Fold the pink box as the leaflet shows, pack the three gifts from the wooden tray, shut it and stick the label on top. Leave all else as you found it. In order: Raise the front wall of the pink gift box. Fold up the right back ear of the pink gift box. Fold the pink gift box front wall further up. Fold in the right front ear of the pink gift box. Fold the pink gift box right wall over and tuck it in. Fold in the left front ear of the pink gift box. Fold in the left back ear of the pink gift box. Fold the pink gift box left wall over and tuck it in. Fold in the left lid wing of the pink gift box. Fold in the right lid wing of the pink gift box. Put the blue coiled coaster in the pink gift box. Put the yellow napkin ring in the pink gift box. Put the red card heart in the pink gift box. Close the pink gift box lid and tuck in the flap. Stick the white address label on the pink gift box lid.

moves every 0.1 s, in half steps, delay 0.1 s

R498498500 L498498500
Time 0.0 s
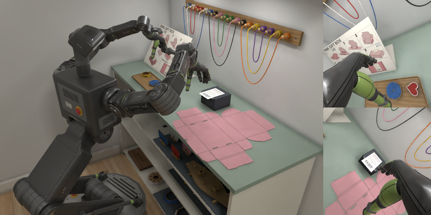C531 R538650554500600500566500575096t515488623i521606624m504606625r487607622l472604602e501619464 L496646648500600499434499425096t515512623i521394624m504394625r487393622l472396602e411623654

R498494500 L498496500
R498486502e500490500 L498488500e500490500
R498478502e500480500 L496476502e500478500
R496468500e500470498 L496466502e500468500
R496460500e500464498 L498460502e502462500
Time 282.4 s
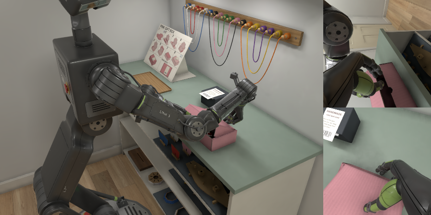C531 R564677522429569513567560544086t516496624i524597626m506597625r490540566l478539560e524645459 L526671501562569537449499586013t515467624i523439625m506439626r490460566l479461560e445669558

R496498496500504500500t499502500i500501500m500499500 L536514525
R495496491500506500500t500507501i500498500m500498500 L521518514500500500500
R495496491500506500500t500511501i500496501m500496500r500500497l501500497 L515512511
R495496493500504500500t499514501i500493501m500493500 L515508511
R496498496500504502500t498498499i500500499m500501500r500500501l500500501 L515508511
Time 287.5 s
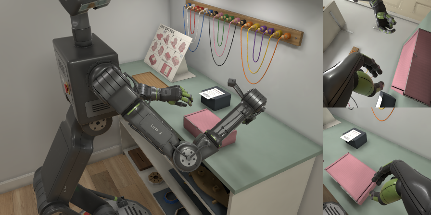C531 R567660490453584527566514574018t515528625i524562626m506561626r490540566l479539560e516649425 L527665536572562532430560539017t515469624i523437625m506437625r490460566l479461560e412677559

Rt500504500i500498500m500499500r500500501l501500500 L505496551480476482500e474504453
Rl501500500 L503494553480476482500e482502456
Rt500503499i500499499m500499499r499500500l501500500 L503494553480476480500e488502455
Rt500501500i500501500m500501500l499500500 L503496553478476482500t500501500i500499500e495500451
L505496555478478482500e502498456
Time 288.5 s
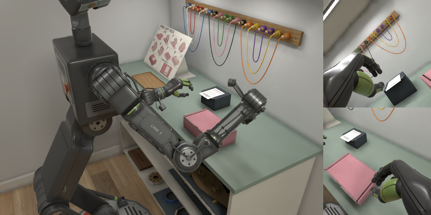C531 R567660491453584527566514574010t515535624i523559625m506560625r490540566l479539560e517649425 L532666566574551543452586482020t515470624i523436625m506435625r490460566l479461560e409677538

L531540531e533502553
L537550530496498498500e536500584
L524534520e526498561
L507510509e510498521
L498500498500500500500
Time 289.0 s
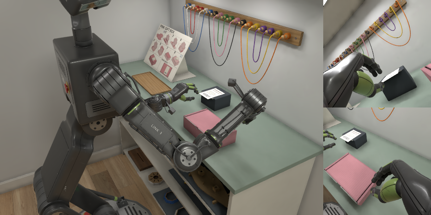C531 R567660491453584527566514574010t515535624i523559625m506560625r490540566l479539560e517649425 L540675573575550544457587474020t515471624i523436625m506435625r490460566l479461560e417677550

hold
hold
L525512514497500506500e530496523
L552524527493502509500e556488545
L555522529495502510500e558484550
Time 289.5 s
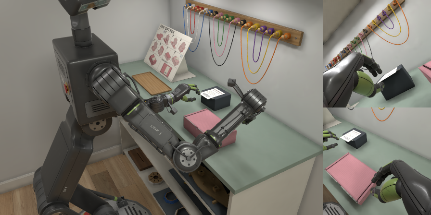C531 R567660490453584527566513574010t515535624i523559625m506560625r490540566l479539560e516649425 L543677575573553543455585473020t515471624i523436625m506435625r490460566l479461560e419677553

L544512524497500506500e548484545
L534504519e540484540
L526500519e535482535
L515500511e520488520
hold
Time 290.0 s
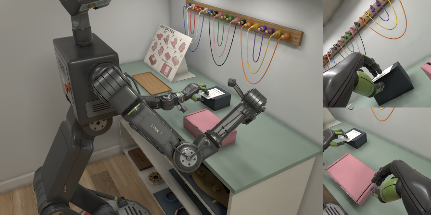C531 R567660490453584527566514574010t515535624i523559625m506560625r490540566l479539560e516649425 L554680581571556542452583472020t515471624i523436625m506435625r490460566l479461560e432673565

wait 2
Lt501495499i500502499m500502499r500500499
Lt500498500i500502500m500502500r499500500
Lt501495499i500502500m500502500r500500499l500500499
Lt501490497i500504499m500504498r500500497l501500497
Lt500498500i500501500m500501500r501500500l501500500
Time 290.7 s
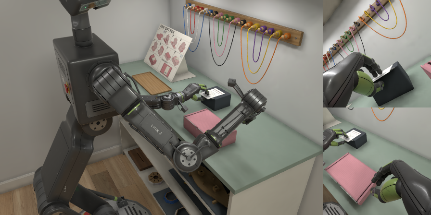C531 R567660490453584527566514574010t515535624i523559625m506560625r490540566l479539560e516649425 L555681581571556542452583472015t515467624i523438625m506437625r490460566l478461559e432672565

Lt500496499i500502499m500503499r500499499l500500499
Lt499505502i500498501m500498501r500500502l500500502
Lt500497500i500502500m500502500r499500500l500500499
Lt500503501i500498501m500499501r500500501l500500501
Lt501494498i500503499m500503499r500500499l500500499
Lt500501500i500500501m500499500r500500501l500500501
Lt500495498i500503499m500502499r500500499l500500499
Lt499504501i500499500m500498501r500500501l500500501
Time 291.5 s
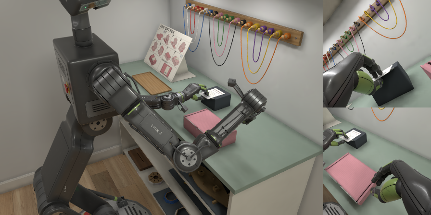C531 R567660491453584527566514574010t515535624i523559625m506560625r490540566l479539560e516649425 L555681581571556542452583472006t516462623i523440625m506440624r490460565l479461559e432672565

Lt500497500i500502499m500502500r500500499l501500500
Lt501492498i499504499m500505499r500500497l501499498
Lt502487495i499506498m500507497
Lr500500497l501500497
Lt501492497i499507498m500507497r500500497l500500498
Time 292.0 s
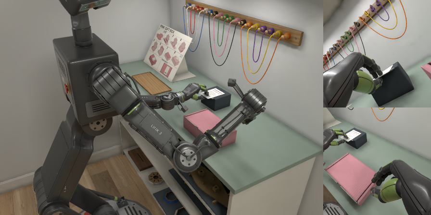C531 R567660490453584527566514574010t515535624i523559625m506560625r490540566l479539560e516649425 L555680581572556542452583472001t516457622i523442624m506441624r490460563l479460557e432672565

Lt500493498l500500498
Lr500500497l500500498
Lm499507497l500499498
Lt501492497r500499497l500499498
Ll500499498
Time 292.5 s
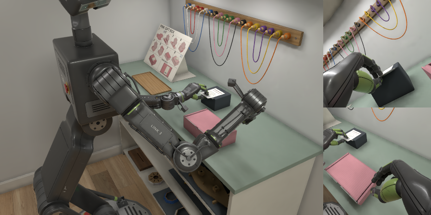C531 R567660490453584527566514574010t515535624i523559625m506560625r490540566l479539560e516649425 L555680581572555542452583472000t516457622i523443625m506442624r490460559l479460554e432672565

Ll500499498
Lt501492497m500507497r499499499
hold
L498500502i499507498r500499499
L500486502r500498499e505494515
L500468502e508490527
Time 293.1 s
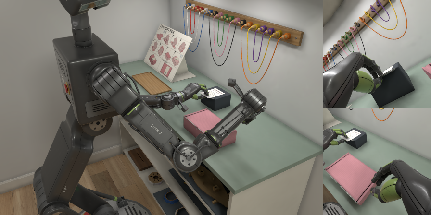C531 R567660490453584527566514574010t515535624i523559625m506560625r490540566l479539560e516649425 L555680581572556542452583472000t516457622i523443625m506443624r490458556l478458551e432672565

L500456502500500498500t501491497e506492521
L496448500e505494513
L492444497502500496500e506490525
L488442495502500496500i499506498e503488530
L475450490502500496500e492496517
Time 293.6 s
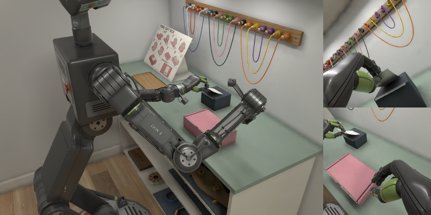C531 R567660490453584527566513574010t515535624i523559625m506560625r490540566l479539560e516649425 L555667581573554543453584473000t516456622i523445624m506445623r490457556l478458551e434670572

L461458482503500494500t500491497e480506504
L450466475503500494500e467514491
L447468471e463516482
L465480483i499507497m499506498
L486492497500500498500
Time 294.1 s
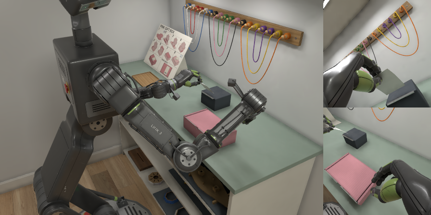C531 R567660490453584527566513574010t515535624i523559625m506560625r490540566l479539560e516649425 L544657574574551543456586475000t515456622i523445625m506444623r490457556l478458551e427672572

L498498502
hold
L499498494
L504496456e519500488
L510496415e537500473
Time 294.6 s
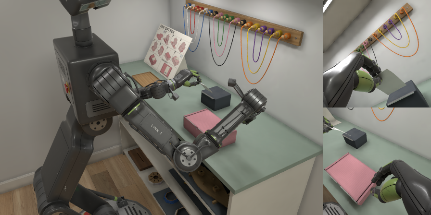C531 R567660491453584527566514574010t515535624i523559625m506560625r490540566l479539560e516649425 L544657573575550544457586475000t515456623i523445624m506445624r490457556l478458551e426672571

L512496397500502500500e539502451
L514498393e536504437
L514496395500502500500
L512496395e541494444
L512496397500502500500e555480467
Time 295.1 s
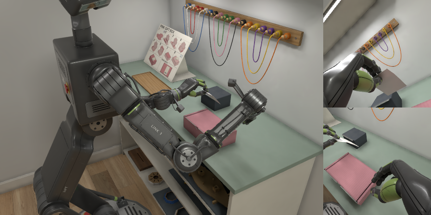C531 R567660490453584527566514574010t515535624i523559625m506560625r490540566l479539560e517649425 L549656541575550543456586475000t515456623i523445624m506445624r490457556l478458551e438672555

L512496395e567470476
L512496397500502500500e571464473
L511496403e567462468
L505496442500502500500e540476478
Le515490493
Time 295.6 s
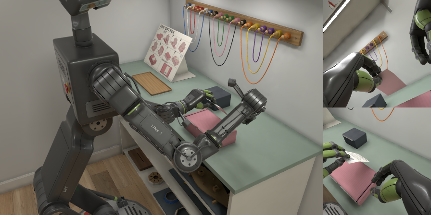C531 R567660490453584527566514574010t515535624i523559625m506560625r490540566l479539560e516649425 L553656517576549542457587476000t515456623i523445624m506445624r490457556l478458551e453665549

L496498502
hold
hold
hold
L490524495498498500500e506496503
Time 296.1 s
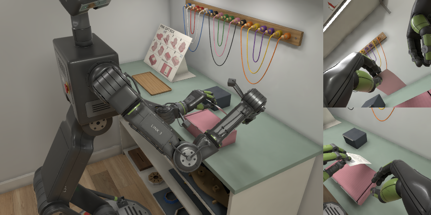C531 R567660491453584527566514574010t515535624i523559625m506560625r490540566l479539560e516649425 L553656516576550542456587476000t515456623i523445624m506445624r490457556l478458551e455664548

R495500506 L481546490498496500500e512492505
R486514539 L481546492e513492507
R477528576 L482538494e511492507
R471534592 L480538494e506494503
R471534590 L475538492e496502496
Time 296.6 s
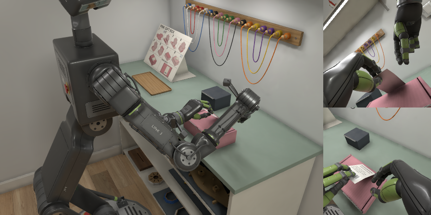C531 R563666504453584526566514574010t515535624i523559625m506560625r490540566l479539560e515653432 L549668514576550543457587475000t515456623i523445624m506445624r490457556l478458551e457662551

R475534570 L475546490e489510489
R481532550 L477546488
R485530533 L487528493
R486530523 L494508497t500492497i499505498m500504498
R488530519 Lt500497499i500502499m500501499
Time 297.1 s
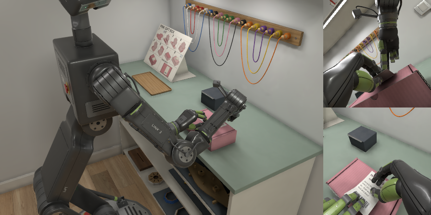C531 R559674516453584527566514574010t515535624i523559625m506560625r490540566l479539560e513657439 L544677512576550543457587475000t515456623i523445624m506445624r490457556l478458551e454664548

R490526519 Lt500501500i500499500m500499500
R493514513 L498496502t500503500i500497500m500497500
Lm500498500
R494506499m500505504 Li500499500m500499500
Rm500506504 Lt500503500i500498500m500498500
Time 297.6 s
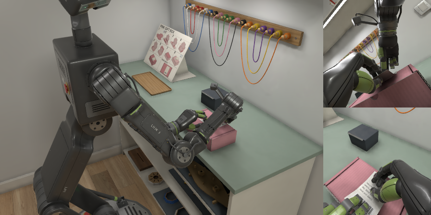C531 R558678519453584527566513574008t515535624i523559625m506555622r490540566l479539560e511659441 L544677512575550543457587475001t515459623i524442624m506442624r490457556l478458551e454664548

Rm500507504 Lt500503500
R494506499498500502500m500508505 L498496502t500504500
Rm501509505
Rm501510505 Lt500507500i500497500m500497500r500501502l500501501
Rm501510505 Lt500509501i500496501m500496501r500502504l500502504
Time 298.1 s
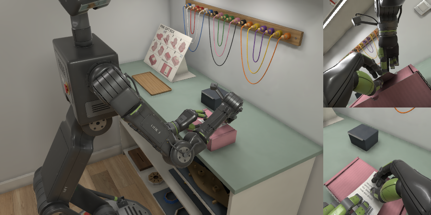C531 R558678519453584527566513574008t515535624i523559625m506556623r490540566l479539560e512659441 L544676512575550543457587475008t515463623i524441624m506440624r490457556l478458551e454664549

Rm500511506 Lt500510502i500496501m500496501r500503505l501503504
Rm500512506 Lt500508502i500497501r500501506l501501505
Rm500513506 Lt500508501i500496500m500496500
Rm501514506 L498496500t500507500r500500504l500500503
hold
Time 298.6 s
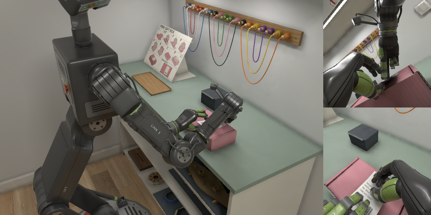C531 R558678519453584527566513574008t515535624i523559625m506556624r491540566l479539560e512659441 L544676512575550543457587475025t515474625i524435625m506435625r490459563l479461557e454664549

Rm501515506 Li500499500r500500502l500500502
Rm501516506 L496500500t500507500i500497500m501497500r500500501
Rm501517506 Lr500500501
L496500500
Rm501518507
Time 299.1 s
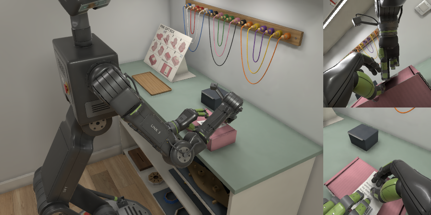C531 R558678519453584527566513574008t515535624i523559625m506556624r490540566l479539560e512659441 L545676512575550543457587475030t515476624i524431625m507431625r490460566l478461559e455664549

Rm501518507
Rm501519507
Lt500506501
Rm501519506
Rm501519506
Lt500505501
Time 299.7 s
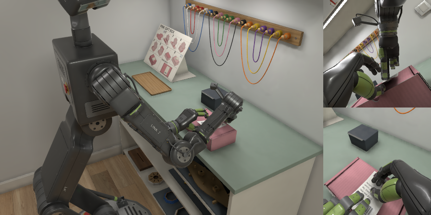C531 R558677519453584527566513574010t515535624i523559625m506559625r491540566l479539560e512658441 L544676511576550543457587475032t515477624i524431625m507430625r490460566l478461559e455664549

hold
Rm500516505
L492502499t500504500
L479498492500504500500
L465494489500510500500
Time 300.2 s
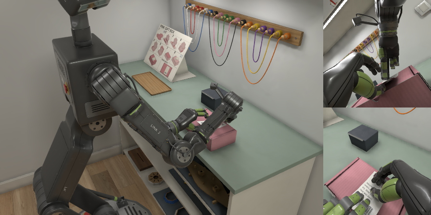C531 R558677519453584527566513574011t515535624i523559625m507561626r491540566l479539560e512658441 L544676511576550542457587475032t515477625i524431625m507430625r490460566l478461559e454664549

Rm500515505 L459488492500518500500
L454480496500524500500
L453474504500528500500t499499500
R492500499t500499500 L456472514500528500500t500496500e485492577
R486470497 L460474524500520500500
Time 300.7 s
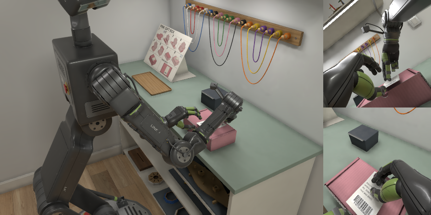C531 R557677519453584527566513574011t515535624i523559625m506561625r491540566l479539560e512658441 L534671509582550528453587483035t515481625i524431625m507430625r490460566l478461559e448666561

R482452494498502498500t500497500i500503500m500515503 L463474533500512500500
R486460497497506494500t500497500m500499498 L464478539500508500500
R488480499493506491500t500495500i500505500m500492496 L464478541500508498500
R490494501491506489500m500490496 L466478543500508498500e478482562
R492498503493508489500t500494500i500505500m500497497 L468478545500508500500e478478562
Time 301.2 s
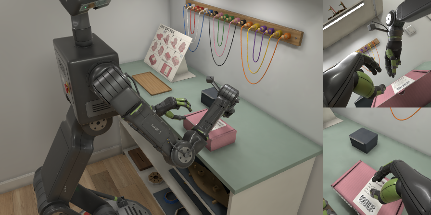C531 R555670518457587526569513571021t515531624i523563625m506572628r490540566l479539560e512658439 L524665517585550517451587490031t515477625i524431625m507430625r490460566l478461559e442664578

R491502505493508489500t500496500m500500499 L468480545500508500500e472478558
R491502505493508489500t500495500i500505500m500504500 L468480545500508500500e468476557
R492502503493508489500 L468480545500506500500e467472555
R492502503493508489500t500495500i500506500m500505500 L468480543500506500500e465470553
R491502505493508489500 L468480543500508498500e463466553
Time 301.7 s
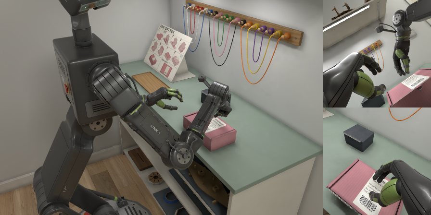C531 R554671519468592522576510565031t515524624i523570625m506570626r490540566l479539560e511659438 L515660529586550511450586493031t515477625i524431625m507430625r490460566l478461559e434657594

R493502505493508489500t500494500i500506500m500505500 L473482536500506498500e468470545
R494502503493508489500 L484488519500504500500
R492502503493508489500t500494500i500505500m500505500
R494502501493508489500
R494502503493508489500t500495500i500505500m500505500
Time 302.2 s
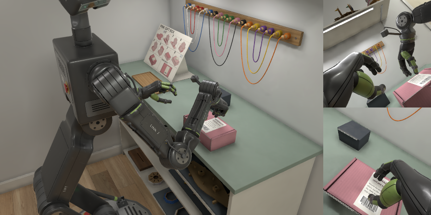C531 R552672520480596518581506558045t515517624i523577625m507577626r490540566l479539560e509660438 L510657536586550506450587496031t515477625i524431625m507430625r490460566l478461559e427651603

R492504503493508489500m500504500
R491504505493508489500t500495500i500505500m500506500
R491504505493510489500m500504500
R492506503493508489500t500495500i500505500m500505500
R494508501495506491500
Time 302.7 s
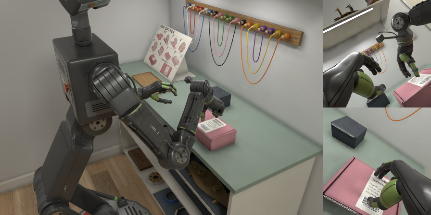C531 R551674521491599513586501551059t514510624i523584625m507584625r491540566l479539560e508662440 L510657536586550507450587496031t515477625i524431625m507430625r490460566l478461559e427651603

R496512502495506493500
R496522502
R498524500
R500514498
R501500492500500500500
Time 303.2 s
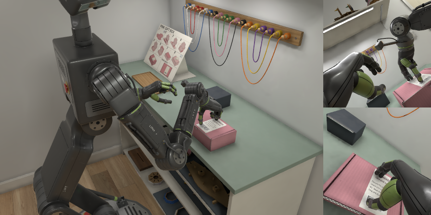C531 R551678522497599510588498547065t514507624i523587625m507586625r491540566l479539560e505663440 L510657536586550507450587496031t515477625i524431625m507430625r490460566l478461559e427651603

R508484475
R515478465m499501500
R515490469 L498498500
R510508475
R508514479
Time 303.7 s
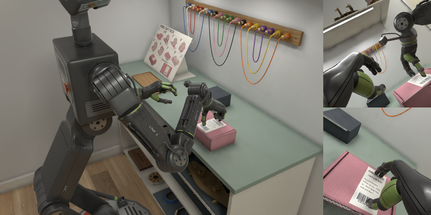C531 R554676516497599510588498547065t514507624i523587625m506587625r491540566l479539560e506662436 L510657536586550507450587496031t515477625i524431625m507430625r490460566l478461559e427651603

R508512483
hold
R498504496
Rm500500501
hold
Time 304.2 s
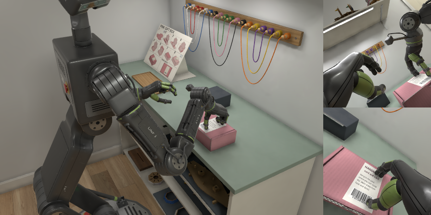C531 R556679513497599510588498548065t514507624i523587625m506587625r491540566l479539560e505662433 L510657536586550507450587496031t515477625i524431625m507430625r490460566l478461559e427651603

hold
hold
R501468492
R506432482500500502500t501504500i500496500m500496500
R513422471505496507500t501510500m500495499l500500499
R518436460509490513500t501522498i500490500m500490498r500500497l500500497
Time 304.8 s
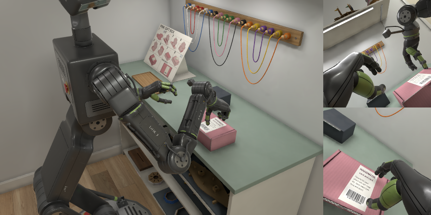C531 R557670510496599511588498548061t515509624i523585625m506585625r491540566l479539559e508660433 L510657536586550507450587496031t515477625i524431625m507430625r490460566l478461559e427651603

R523450446510486519500t500504500i500495500m500495500r499500500l500500501
R526460438514484521500t500502500i500491500m500491501l500500501
R528464434516482522500t500500501i500495500m500497501r500500502
R528466434516482524500t500509500i500490500m500491500
R526466436514482523500t500505499i500497499m500497499
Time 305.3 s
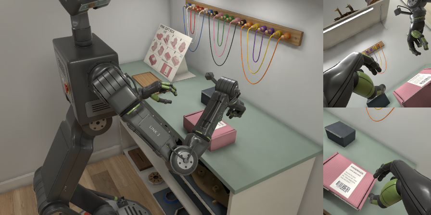C531 R564658495476595520579507560039t515520624i523574625m506575625r490540566l478539559e513652424 L510657536586550507450587496031t515477625i524431625m507430625r490460566l478461559e427651603

R526466436514482521500t501516496i499491498m500490497r500500498l501500498
R526466438516482522500t500507500i500491500m500491500r500501500l501500500
R524468442514484521500t499506501i501491501m500490501l500500501
R513480465509490513500t500501500i500499500m500499500r500500501l500500501
Rt502522492i498490496m499490495r500500498l500500498
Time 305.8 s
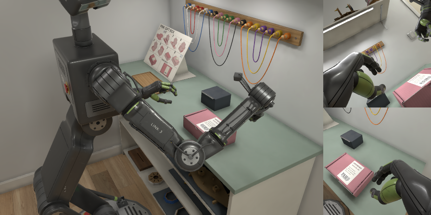C531 R571649479453584527566514573014t515533624i524562625m506562625r490541566l479539559e519643420 L510657536586550507450586496031t515477625i524431625m507430625r490460566l478461559e427651603

R496498502t500501500i500497500m500498500r499500500l501500500
Rt501512496i499491498m500492498r500500498l500500499
Rt499490504i501503502m500503503r500500501l500500501
Rt500504499i500498499m500498499r500500499l500500499
R505498484t500500501i500502500m500502500r500500501l501500500 L494492520t500512500i500487500m500488500
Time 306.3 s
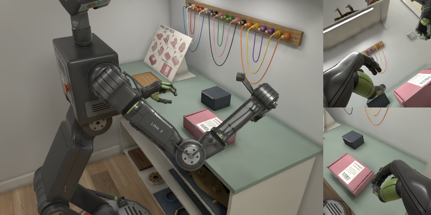C531 R571649478453584527566514574001t516541622i523557624m506557624r490540565l479539559e519643420 L510657536586550507450587496031t515477625i524431625m507430625r490460566l478461559e427651603

R520498456t500491501i501509501m500509501 L487478553t500515500i500484500m500484500
R523496452t499475503i501521502m500520503l500500501 L487474557
R510496475t499472502i501522501m500521502r500500501 L491484531
hold
Rt500491500
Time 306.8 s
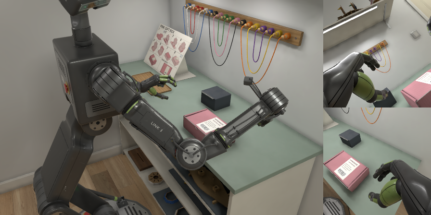C531 R575649470453584527566514574043t515519624i524577625m506577625r490540566l479539559e520640417 L508653545586550506450586496062t515491625i524415625m507415625r490460566l478461559e421645610

Rm500502500
hold
hold
hold
hold
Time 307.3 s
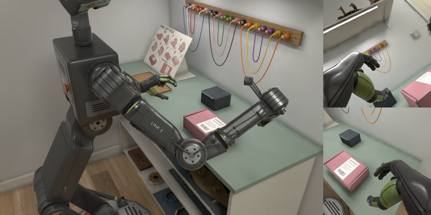C531 R575649470453584527566514574052t515513624i524581625m506580625r490540566l479539559e520640417 L508653545586550507450587496062t515492625i524415625m507414625r490460566l478461559e421645610

hold
hold
hold
hold
hold
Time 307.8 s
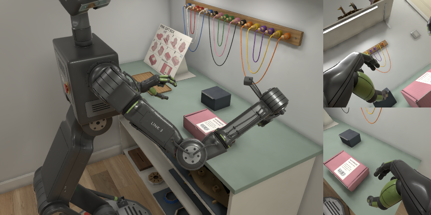C531 R575649471453584527566514574052t515513624i524581625m506580625r490540566l479539559e520640417 L508653545586550507450587496062t515492625i524415625m507414625r490460566l478461559e421645610

done
